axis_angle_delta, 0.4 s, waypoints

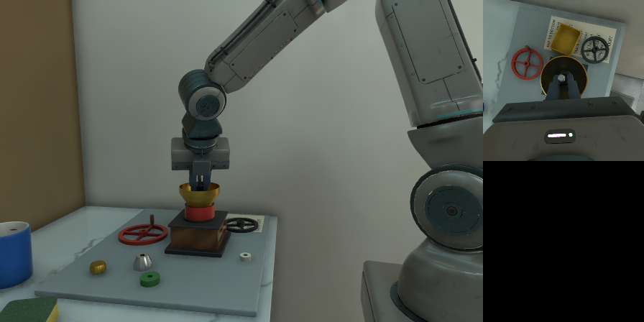R 509 -131 140, 21 -46 -87, -91 -41 0, 14. Camera 258 504 316, 24 -96 -17, -97 -25 1

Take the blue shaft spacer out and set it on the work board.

position: -0.1 0.8 15.0; rotation: 0.06 -1.00 0.05 0.1; gripper: 0.0
